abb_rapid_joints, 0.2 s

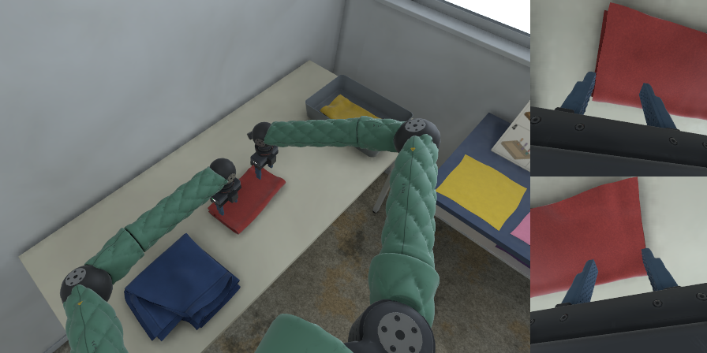R joints 92 58 -114 92 90 -68 19, 800 -464 85, 0 0 -100, 27 -96 0, 61. L joints 73 2 -89 79 73 -87 93, 745 -260 86, 0 0 -100, 27 -96 0, 61. Torso joints 724. Base. Camera 95 22 1219, 48 -33 -81, -57 -82 -1
T_ROB_R: MoveAbsJ [92.4,58.3,-114.1,92.3,89.6,-67.6,18.6], vmax, fine, tool0;
T_ROB_R: g_MoveTo 61.0;
T_ROB_L: MoveAbsJ [72.9,1.7,-88.6,78.6,72.7,-87.3,92.6], vmax, fine, tool0;
T_ROB_L: g_MoveTo 61.0;
Set_torso [723.9];
Set_base [0.0,0.0,0.0];

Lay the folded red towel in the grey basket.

T_ROB_R: MoveAbsJ [90.9,57.7,-114.3,91.6,89.0,-66.2,18.7], vmax, fine, tool0;
T_ROB_L: MoveAbsJ [72.0,1.5,-89.5,77.6,72.1,-86.0,92.2], vmax, fine, tool0;
Set_torso [727.5];
Set_base [0.0,-0.1,0.0];
